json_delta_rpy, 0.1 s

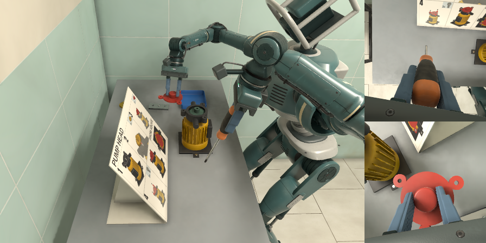R 447 -244 160, 17 39 -91, 90 -43 -2, 35. L 397 291 383, 26 -9 -96, -33 -94 0, 29. Base. Camera 644 824 808, -18 -78 -59, -98 20 3

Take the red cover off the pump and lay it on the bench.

{"right": {"position": {"x": 2.4, "y": -2.9, "z": -22.8}, "grip": 0.00}, "left": {"grip": 0.00}}
